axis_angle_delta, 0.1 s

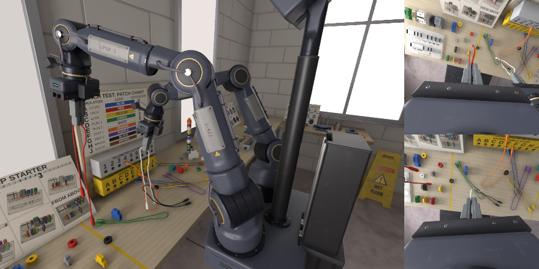R 483 110 371, 29 6 -96, 20 -98 0, 3. L 514 333 521, 17 3 -99, 18 -98 0, 3. Base. Camera -71 631 679, 47 -82 -32, -86 -51 4

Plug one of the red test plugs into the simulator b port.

right position: -0.1 0.0 4.3; rotation: 0.13 -0.79 -0.60 2.5; gripper: 0.0
left position: 0.0 0.0 0.0; gripper: 0.0
base: 0.0 0.0 0.0
